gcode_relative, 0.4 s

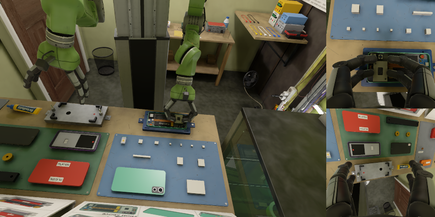R 355 -276 202, 6 -33 -94, -19 -93 31, 126, tips 18 -74 147, 18 74 147, -18 74 147, -18 -74 147. L 363 115 26, 46 -11 -88, -20 -98 1, 19, tips 18 20 129, 18 -15 128, -18 -22 131, -18 21 131. Base. Camera 797 -47 550, -69 15 -71, 14 99 7

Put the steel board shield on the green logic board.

T2 G91 G1 X-0.2 Y0.7 Z-0.2 A0.0 B0.0 C0.0 S29.5
T2 M100 (thumb) 0.0 3.9 1.0
T2 M100 (index) 0.0 -7.9 2.3
T2 M100 (middle) 0.0 -6.5 1.6
T2 M100 (ring) 0.0 8.2 2.3
